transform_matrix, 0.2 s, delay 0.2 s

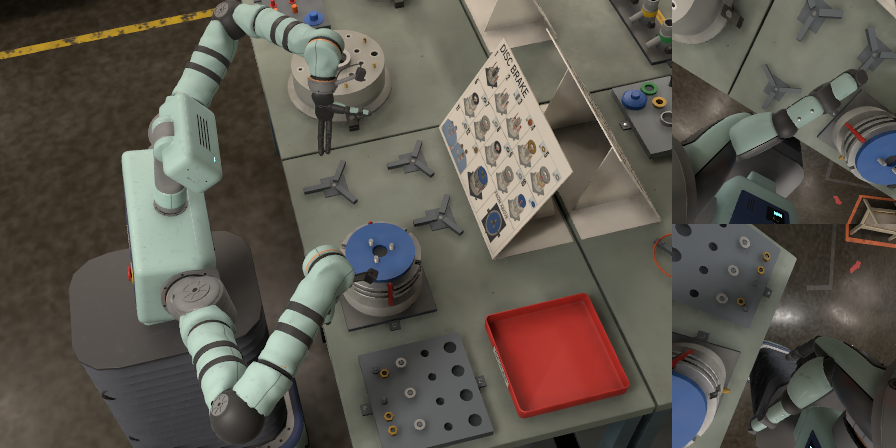R 333 -264 1090, 18 70 -69, -44 -57 -69, 59, tips 13 -10 103, 13 87 105, 5 36 63. L 419 111 1112, -21 -89 -41, 9 -44 89, 71, tips 101 -4 42, 19 -89 104, 4 -85 108. Base. Camera 246 -1158 2545, 8 59 -80, 97 -23 -7
right matrix: 0.880 -0.442 0.175 0.333 -0.427 -0.572 0.701 -0.264 -0.209 -0.691 -0.692 1.090; gripper: 0.059; thumb: 0.013 -0.010 0.103; index: 0.013 0.087 0.105; middle: 0.005 0.036 0.063
left matrix: 0.974 0.088 -0.208 0.419 -0.149 -0.439 -0.886 0.111 -0.169 0.894 -0.415 1.112; gripper: 0.071; thumb: 0.101 -0.004 0.042; index: 0.019 -0.089 0.104; middle: 0.004 -0.085 0.108
base: 0.000 0.000 0.000

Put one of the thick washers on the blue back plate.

right matrix: 0.951 -0.296 0.091 0.355 -0.287 -0.730 0.620 -0.303 -0.117 -0.616 -0.779 1.064; gripper: 0.032; thumb: 0.013 0.009 0.091; index: 0.013 0.067 0.091
left matrix: 0.974 0.088 -0.208 0.419 -0.149 -0.439 -0.886 0.111 -0.170 0.894 -0.414 1.112; index: 0.019 -0.090 0.104; middle: 0.004 -0.086 0.107
